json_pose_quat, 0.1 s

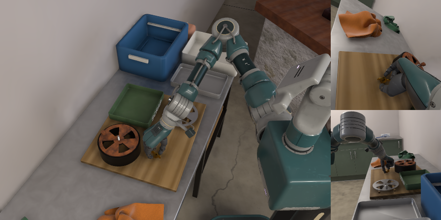R 434 -177 32, 1 1 -100, 88 48 2, 13, tips 15 27 125, 15 67 126, 6 43 74, -10 41 66, -21 40 59. Camera 410 461 976, -1 -67 -74, -100 2 0
{"arm": {"position": [0.434, -0.177, 0.032], "rotation": [0.002, 0.511, 0.859, 0.008], "gripper": 0.013, "thumb": [0.015, 0.027, 0.125], "index": [0.015, 0.067, 0.126], "middle": [0.006, 0.043, 0.074], "ring": [-0.010, 0.041, 0.066], "little": [-0.021, 0.040, 0.059]}}

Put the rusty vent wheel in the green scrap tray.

{"arm": {"position": [0.434, -0.177, 0.046], "gripper": 0.021, "thumb": [0.015, 0.020, 0.125], "index": [0.015, 0.074, 0.126], "little": [-0.021, 0.039, 0.060]}}
